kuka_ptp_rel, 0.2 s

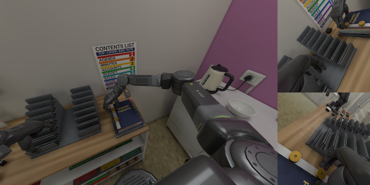R joints 84 29 -95 80 113 -54 -50, 495 -38 78, 0 0 -100, 0 100 0, 32, tips 16 23 124, 24 70 126, 6 71 125, -10 40 66, -22 39 59. L joints 119 79 -120 131 76 -51 26, 379 258 162, 0 0 -100, -86 50 0, 62, tips 15 -8 124, 24 -85 125, 6 -85 125, -10 -41 66, -21 -39 60. Torso joints 328. Base. Camera 77 -33 576, 67 -31 -67, -41 -91 1

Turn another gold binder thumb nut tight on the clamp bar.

R: PTP_REL {A1 0.01, A2 0.01, A3 -0.04, A4 0.17, A5 -0.08, A6 0.09, A7 0.16}
R: GRIP(25.8)
R: SET_thumb({thumb_x -0.8, thumb_y 3.2, thumb_z 0.0})
R: SET_index({index_x -0.4, index_y -5.0, index_z 0.4})
R: SET_middle({middle_x 0.0, middle_y -4.1, middle_z 0.0})
L: GRIP(62.1)
